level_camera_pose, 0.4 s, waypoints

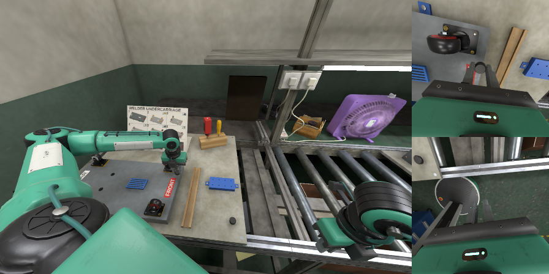R 318 457 122, 0 100 0, 100 0 -1, 13. L -150 561 465, 1 100 1, 100 -1 -10, 26. Base. Camera 642, 0 59 81, 100 0 0
R579614280500600500600500499013 L463640366501600501600499490026 B500500500

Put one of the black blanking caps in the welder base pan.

L424636362500600500600500491016
